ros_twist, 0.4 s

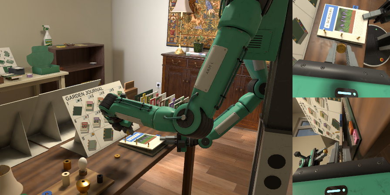R 374 -40 35, 98 20 -6, -4 -12 -99, 9. L 501 104 124, -14 -61 -78, -97 23 -1, 24. Base. Camera 131 1123 612, 26 -92 -29, -96 -28 3

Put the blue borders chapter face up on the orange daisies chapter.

right_twist: {linear: {x: -0.075, y: -0.019, z: 0.021}, angular: {x: -0.04, y: -0.01, z: 0.02}}
right_gripper: {position: 0.017}
left_twist: {linear: {x: 0.000, y: 0.000, z: 0.000}, angular: {x: 0.00, y: 0.00, z: 0.00}}
left_gripper: {position: 0.001}
cmd_vel: {linear: {x: 0.000, y: 0.000}, angular: {z: 0.000}}
